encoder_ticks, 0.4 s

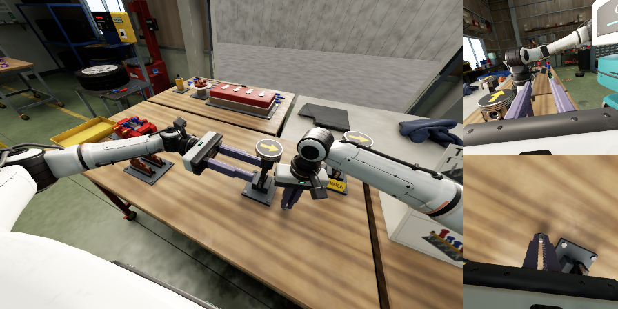R joints 74 21 -82 92 75 -92 60, 458 -60 29, 0 0 -100, -17 98 0, 10. L joints 55 59 -71 102 -14 57 -99, 404 63 219, -12 -99 0, -99 12 0, 44. Torso joints 385. Base. Head 19 44. Camera 148 27 508, 68 24 -69, 33 -94 0
2893,2288,1110,3096,2907,997,2727,10,2677,2722,1242,3203,1889,2693,918,44,385,0,0,2048,2269,2544

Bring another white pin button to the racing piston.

2919,2309,1200,3118,3022,942,2799,0,2677,2721,1242,3202,1889,2693,918,44,385,0,0,2048,2269,2544
